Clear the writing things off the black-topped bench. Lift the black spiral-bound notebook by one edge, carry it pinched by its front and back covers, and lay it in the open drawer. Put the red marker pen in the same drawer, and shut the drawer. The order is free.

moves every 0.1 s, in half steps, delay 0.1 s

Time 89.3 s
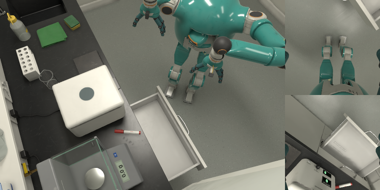C565 R509705433499600499595500469126t500425646i512574647m488574647e484667501 L582734388500600501405500531126t500575645i512426647m488426647e655691383

hold
R502492501e510486510 L500492500
R502474504497500500500e530454524 L500474503497500500500e497496500
R504454505e548424536 L501452506e494488505
R503444507497500500500e560410536 L502442504497500500500e495472514
R502444504497500500500e558416529 L502444501e497466518
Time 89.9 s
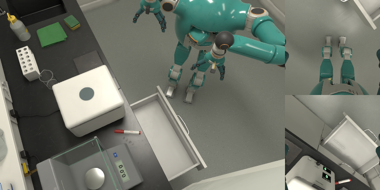C565 R509697434499600497595500469126t500425646i512574647m488574647e489658505 L582726388499600499405500531126t500575645i512426647m488426647e655689383

R500452503e537434517 L502452501e498466520
R500460500e515450506 L500460500500500500500e500466524
R498472496e503460495 L498472499e500472527
R497486490503500500500e504466488 L498490496503500500500e498482530
R496504488506500499500e500482483 L497508493506500499500e497500518
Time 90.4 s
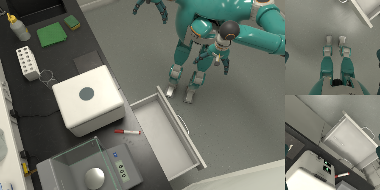C565 R509686435499600497595500469126t500425646i512574647m488574647e498641509 L582715388499600499405500531126t500575645i512426647m488426647e654680390

R497512490 L500516493
hold
L498492499
hold
Rt500505500i500495500m500495500
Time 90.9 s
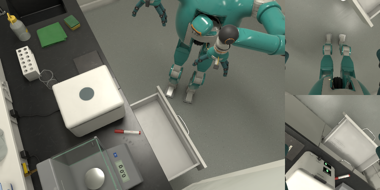C565 R508687433499600499595501469126t500425646i512574647m488574647e498638507 L582717387500600501405499531126t500575645i512426647m488426647e654680392

R497500500t500512500i500488500m500488500
R494504498e488508499
Rt500510499i500489499m500489499
Rt500507500i500489500m500489500
Rt500506500i500489500m500489500
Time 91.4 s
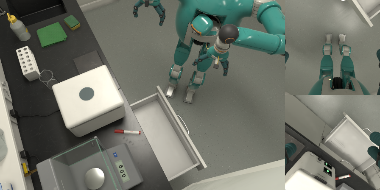C565 R508688433499600499595501469104t500439646i512559647m488559647e497639507 L582717387500600501405499531126t500575645i512426647m488426647e654680392

R500498500t500505500i500488500m500488500
Rt500506500i500489500m500489500
Rt500507500i500489500m500489500
Rt500508500i500488500m500488500
Rt500509500i500488500m500488500
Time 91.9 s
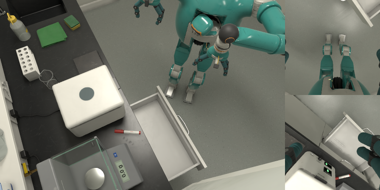C565 R508688433499600499595501469078t500448646i512543647m488543647e497639507 L582717387500600501405499531126t500575645i512426647m488426647e654680392

R501500498497500498500t500509500i500489500m500489500
R500504493495500494500t500509500i500495500m500495500
R498510489491498491500t500509500i500496500m500496500
R498512482488498486500t500511500
R497514476483498483500t500502499i500497499m500497499
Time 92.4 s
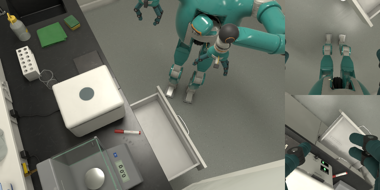C565 R508689431504600494595494470054t500461646i512532647m488532647e495641508 L582717387500600501405499531126t500575645i512426647m488426647e654680392

R498518469478498479500t500508498i500491498m500491498e473522517
R498518464473498476500t500504500i500499500m500499500e470526521
R496516460468500472500t500509499i500496499m500496499e465532522
R496512458465502470500t500501501i500504501m500504501e458540524
R491508454462504468500e457544526
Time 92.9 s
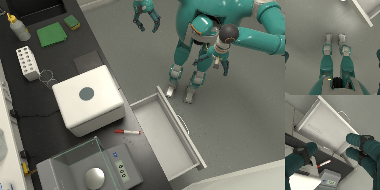C565 R508693421526592471591467476039t500470645i512527646m488527646e487647511 L582717387500600501405499531126t500575645i512426647m488426647e653680391

R486506451457508467500e456550527
R479502451454512468500t500499500e456556530
R473496451454514468500
R462494453453520466500
R451490458451526465500
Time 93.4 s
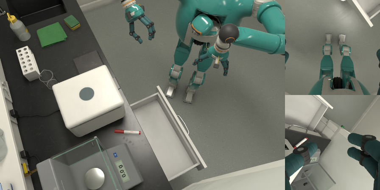C565 R503693407546561436574433488044t500469645i512530647m488530647e476661518 L582717387500600501405499531126t500575645i512426647m488426647e654680392

R440492464453530466500
R428494471456536469500
R417502478460540469500e474582530
R409508489462544471500e478590531
R404520498466548471500e485588531
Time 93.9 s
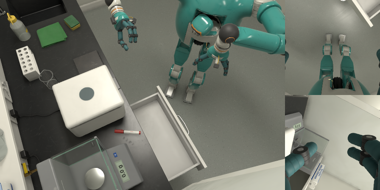C565 R485691399532516407548412501044t500469645i512530647m488530647e467681527 L582717387499600501405499531126t500575645i512426647m488426647e654680392

R400532510474550471500
R400546520480550473500
R404552528484552474500e503582524
R411566535489552475500e505580523
R422574540495548477500e509574521
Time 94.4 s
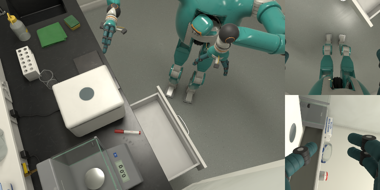C565 R457701403486493401525403504044t500469645i512530647m488530647e465704535 L582716387499600501405499531126t500575645i512426647m488426647e654680392

R431578544499546477500e512568521
R443576545502542477500e514560515
R456580545505538479500e515556513
R466576544507534483500e516552509
R475570541507530483500e516546509
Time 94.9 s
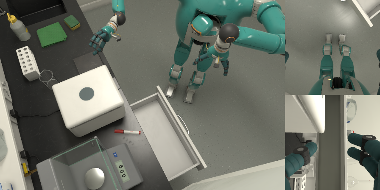C565 R440722416448500414505400497044t500469645i512530647m488530647e468722540 L582716388499600501405499531126t500575645i512426647m488426647e654680392

R482562536509524484500e514536508
R489548529506520487500
R494542525507516490500
R497530518505510493500
R497516510503506495500
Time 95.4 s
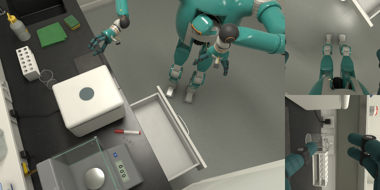C565 R436737425433512426492401490044t500469645i512530647m488530647e472732542 L582717388500600501405499531126t500575645i512426647m488426647e654680392

R498506503
R500500500
hold
hold
R486504492505500493500
R470510484512502486500
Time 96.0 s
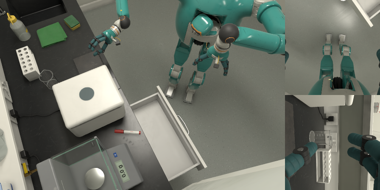C565 R436739425432515428490401489044t500469645i512530647m488530647e472732542 L582716388500600501405499531126t500575645i512426647m488426647e654680392

R454514475518504481500
R444518468523504477500
R440520467524504473500
R437520468525504471500
R437520468525504471500
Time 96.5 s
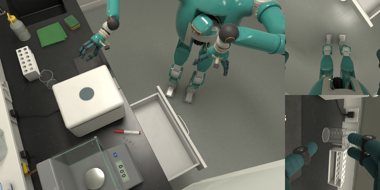C565 R422745418436542436470409471044t500469645i512530647m488530647e465718531 L582716388500600501405499531126t500575645i512426647m488426647e654680392

R436520466525506471500
R436522466525506471500
R438522463525504471500
R441524465524502473500
R449528468522502476500
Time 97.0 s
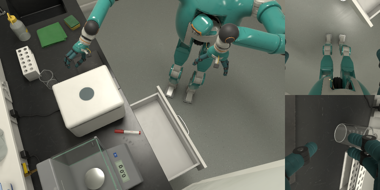C565 R405752409448571452446430453044t500469645i512530647m488530647e462714509 L582716388500600501405499531126t500575645i512426647m488426647e654680392

R461538475516502484500
R473546483511502491500
R485552494
R497550500
R518536513500502500500
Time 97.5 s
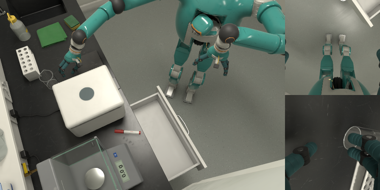C565 R398764404457582462439442446044t500469645i512530647m488530647e465718488 L582716387500600501405499531126t500575645i512426647m488426647e654680392

R541514522
R552502527500500500500
R555500527
R555502527
R553502526
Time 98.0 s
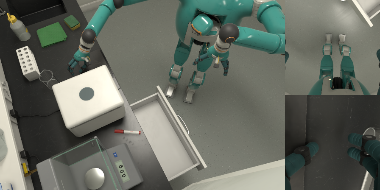C565 R409766410456581462439442447042t500471645i512530647m488530647e463720500 L582716388500600501405499531126t500575645i512426647m488426647e654680392

R547502524t500497501
R538498519t500496501
R527474514499498502500
R521448512494498505500t500496501
R531450525482496514500t500499500
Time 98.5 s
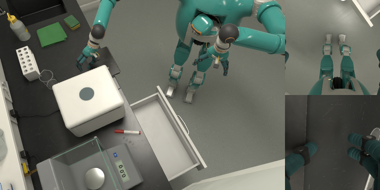C565 R420763415455580461439441447045t500468646i512530647m488530647e462717511 L582717387500600501405499531126t500575645i512426647m488426647e654680392

R545468540478492521500t500501500e505434587
R555486544478492521500e509422580
R554498538479492519500
R556506535480492518500
R554506538478492517500e517524566 Le499498502
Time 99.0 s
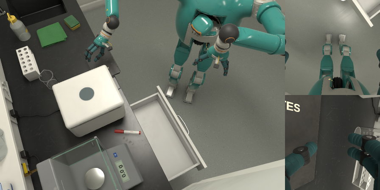C565 R432756425446562443455421457044t500469646i512530647m488530647e464701529 L582717387500600501405499531126t500575645i512426647m488426647e653680391

R550506543477492518500
R545504547475490521500
R546506545472488522500
R547508544472488522500
R552510544471488524500e582610581
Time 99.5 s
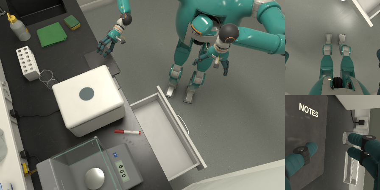C565 R446756436443536426474407475044t500469646i512530647m488530647e472717550 L582717388500600501405499531126t500575645i512426647m488426647e653680391

R562520544471490524500e605622573
R570532543474494523500e628628562
R557546526483502520500
R536552508494508515500
R517530497
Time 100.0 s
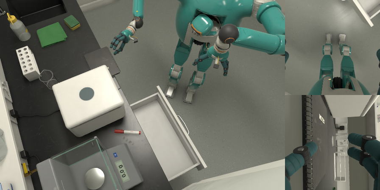C565 R461763445442508419494400495044t500469646i512530647m488530647e500749567 L582717388500600501405499531126t500575645i512426647m488426647e653681391

hold
R500502500
hold
R498502499500502500500
R498514496499506502500
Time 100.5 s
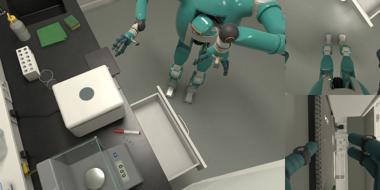C565 R462766445440507420496400495044t500469646i512530647m488530647e506755566 L582716387500600501405499531126t500575645i512426647m488426647e654680391

R496530492498512503500
R489536485498520503500
R480532476495526504500t500504500i500497500m500497500e528560444
R474520471495524504500t500506500i500495500m500495500e516550440
R469508471498518503500i500495500m500495500e503536443
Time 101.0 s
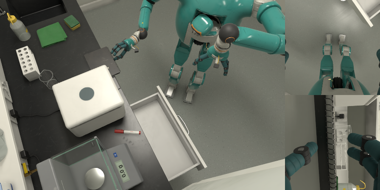C565 R459773441428502431498400499042t500470646i512529647m488529647e513767557 L582716388499600501405499531126t500575645i512426647m488426647e653680391

R469502475499512502500t500504500i500495500m500495500
R472500477499508502500t500506498i500496499m500496499
R483500486t500502500i500498500m500498500
hold
hold
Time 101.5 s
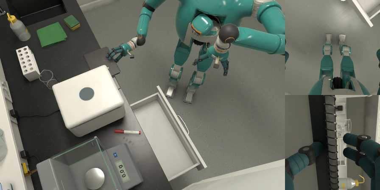C565 R452773436422500437500400500029t500477645i512523646m488523646e512773546 L582717387500600501405499531126t500575645i512426647m488426647e654680392

Rt500503500i500497500m500497500
Rt500505500i500495500m500495500
Rt500505500
Rt500505500i500495500m500495500
Rt500505500i500495500m500495500
Rt500505500i500495500m500495500
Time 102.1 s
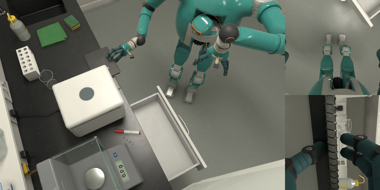C565 R452773436422500437500400500020t500482646i512519646m488519646e512773546 L582716387500600501405499531126t500575645i512426647m488426647e654680392

Rt500505500i500495500m500495500
Rt500505500i500495500m500495500
Rt500501500i500498500m500498500
Rt500508497i500494498m500494498
R498500499t500516492i500488495m500488495
Rt500523487i500482492m500482492
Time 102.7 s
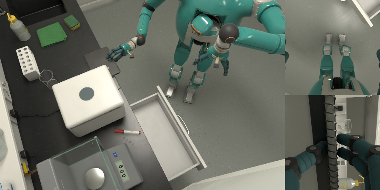C565 R452773436422500437500400500010t500486646i512514647m488514647e512773546 L582716388499600501405499531126t500575645i512426647m488426647e654680392

Ri500483492m500483492
Rt500522488i500482492m500482492
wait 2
R503488502497500505500
R507476505490500510500
R514464512490502515500
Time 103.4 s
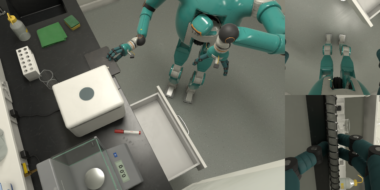C565 R453772436422497437503400502007t500489645i512513646m488512646e513773546 L582716387500600501405499531126t500575645i512426647m488426647e654680392

R521458525491502516500e519498521
R530454551492498514500
R538458571494492513500t500519490i500480490m500480490
R551466570493480510500e529448590
R561480553493470510500e518438589
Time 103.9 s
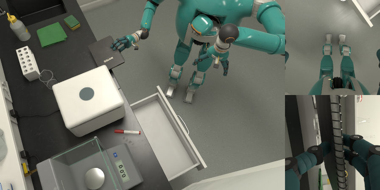C565 R460761449426483435514401510007t500490644i512514647m488514647e520770556 L582716387500600501405499531126t500575645i512426647m488426647e654680392

R567492516495464507500
R571498479498462503500
R576502451499462502500
R576504434502464501500
R576502424502466501500
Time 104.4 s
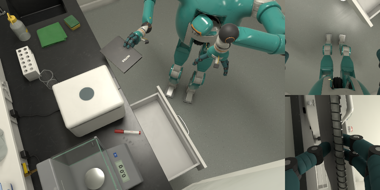C565 R480759446452479415513402516007t500490644i512514647m488514647e518759569 L582716388500600501405499531126t500575645i512426647m488426647e654680391

R574502420503466500500t500519491i500479490
R572502419506468499500
R571498418506470499500
R572494419506470499500
R571492418506470499500
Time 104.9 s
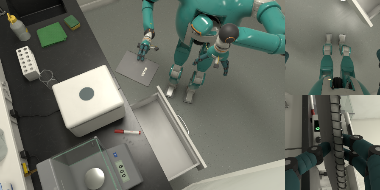C565 R501760424479484404507401515007t500490644i512514647m488514647e511766557 L582716388500600501405499531126t500575645i512426647m488426647e653680392

R569492417508472499500
R568490416508472499500
R565490416508472499500
R563488412508472499500t500518492m500479490
R558488409508474499500
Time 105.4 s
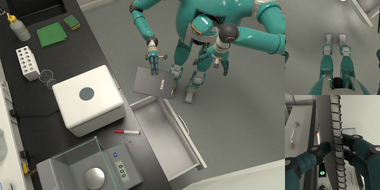C565 R520759401505492400502400508007t500490644i512514647m488514647e491765531 L582716387500600501405499531126t500575645i512426647m488426647e654680392

R551488404506476499500e458470377
R545488402506476499500
R544488401506478499500
R541490404504480498500
R539490410504480498500
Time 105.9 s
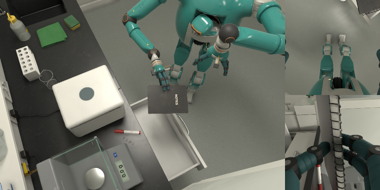C565 R535757375527498404501400502007t500489644i512513647m488513647e481757498 L582716387500600501405499531126t500575645i512426647m488426647e653680392

R532492427504484498500
R523492447501488498500
R511496474
hold
hold
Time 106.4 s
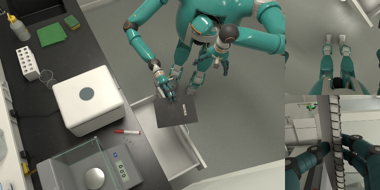C565 R541756360537500407500400500007t500489644i512513647m488513647e483752480 L582716387500600501405499531126t500575645i512426647m488426647e653680392

hold
R500500500 L500502500
R502512501501500498500e502514501 L501512498501500498500e497512493
R502530501e500534500 L500528497504500498500e495532479
R502548501501500498500e498554499 L498544496e494552467
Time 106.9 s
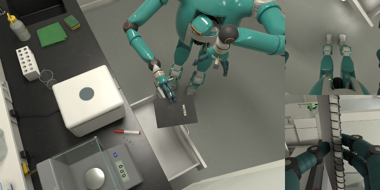C565 R541758360537501407500400499007t500489644i512513647m488513647e483753480 L582718387500600502405500531126t500575645i512426647m488426647e653681391

R500550500501500498500e497564498 L498548496e495562462
R500544500e498568499 L500548500500500500500e494564467
R502544501e500570500 L499548504e495564469
R500538500t500518492i500479489m500479489e497564498 L500540503e493558473
R501534498e495560497 L500538503e492556477
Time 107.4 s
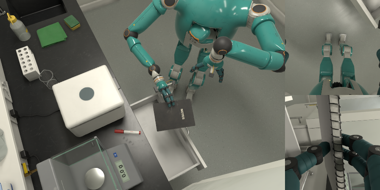C565 R541773361537503407499400497007t500489644i512513647m488513647e483770480 L582733387501600503405499531126t500575645i512426647m488426647e652698382

R500534500496500499500e497558498 L499536502e492554480
R500534500e497556498 L500538503e493554483
R500532500e498554499 L500536503e493552485
R500530500e500552497 L500532503e492548487
R500530500497500500500e500552497 L502534501497500500500e494548488
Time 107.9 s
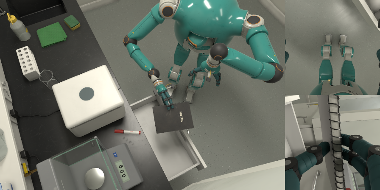C565 R541783361537501407499400498007t500489645i512513647m488513647e481785479 L582743387501600503405500531126t500575645i512426647m488426647e650713377

R500534500e501552498 L500536500e494548488
R500536500e504554501 L499538502e493550490
R500534500497500500500e504552501 L500536503e494546491
R501534498e506552499 L500536503e496544492
R501532498e507552500 L500536500e496542492
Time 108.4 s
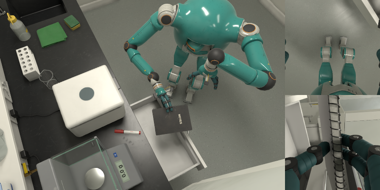C565 R541793360537501407500400499007t500489645i512513647m488513647e481798479 L582753387500600502405500531126t500575645i512426647m488426647e648726374

R502528501e504550501 L500532500e496538495
R500518500e503540500 L499522502499500502500e496528495
R500506500497500500500e504526501
Rt500517493i500479489e506512502 L502502501
hold
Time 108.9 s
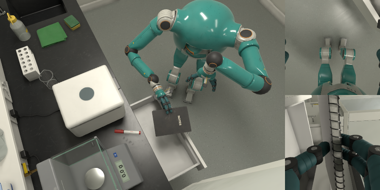C565 R541798360537500407500400500007t500489645i512513647m488513647e482809478 L582759387499600501405499531126t500575645i512426647m488426647e647734372

R500502500498500499500
hold
hold
R495500487504504498500
R486502468510510497500
